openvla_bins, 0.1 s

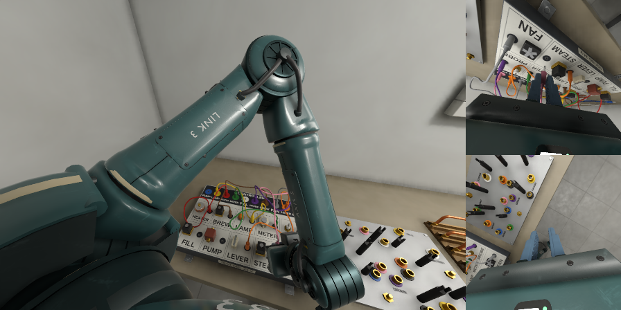R 381 286 207, 23 73 64, 44 51 -74, 22. L 123 248 415, -7 36 93, -99 9 -11, 11. Base. Head 40 34. Camera 540, 0 -83 -56

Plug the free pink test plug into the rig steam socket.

128 128 128 128 128 128 50 128 131 130 128 128 128 0 128 128 128 128 128
